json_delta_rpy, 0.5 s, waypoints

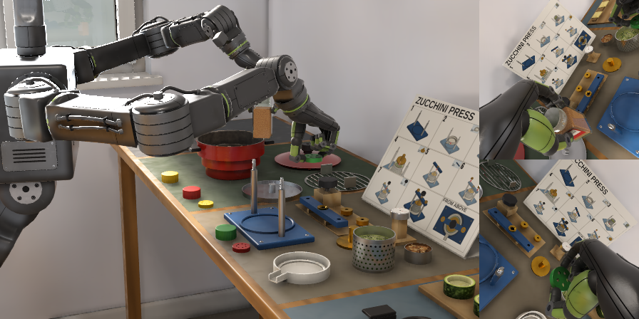R 581 -202 199, 0 1 -100, 91 42 1, 20, tips 17 22 106, 17 72 107, 7 44 67, -10 42 60, -21 40 55. L 531 71 261, 1 0 -100, -96 29 0, 38, tips 15 -20 124, 24 -73 126, 6 -73 125, -11 -43 56, -22 -42 51. Base. Camera 203 -1632 611, 15 95 -27, 99 -16 -1

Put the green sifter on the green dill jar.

{"right": {"position": {"x": 2.5, "y": 3.6, "z": -0.8}, "rotation": {"roll": -0.2, "pitch": 0.1, "yaw": 0.0}, "grip": 0.06, "thumb": {"thumb_x": 0.2, "thumb_y": 3.6, "thumb_z": -0.7}, "index": {"index_x": 0.3, "index_y": -2.5, "index_z": -0.8}, "middle": {"middle_x": 0.0, "middle_y": 0.0, "middle_z": 0.1}, "ring": {"ring_x": -0.1, "ring_y": 0.1, "ring_z": -0.1}, "little": {"little_x": 0.5, "little_y": -0.1, "little_z": 0.1}}, "left": {"position": {"x": 2.6, "y": 3.6, "z": -1.1}, "rotation": {"roll": -0.2, "pitch": 0.1, "yaw": 0.0}, "grip": 0.24, "thumb": {"thumb_x": 1.0, "thumb_y": -21.0, "thumb_z": -4.9}, "index": {"index_x": -0.6, "index_y": 9.9, "index_z": -1.7}, "middle": {"middle_x": 0.3, "middle_y": 10.9, "middle_z": -4.0}, "ring": {"ring_x": -0.1, "ring_y": -0.1, "ring_z": 0.6}, "little": {"little_x": 0.4, "little_y": 0.0, "little_z": -0.1}}, "base": {"forward": 33.8, "left": 72.0, "turn_left": 8.7}}
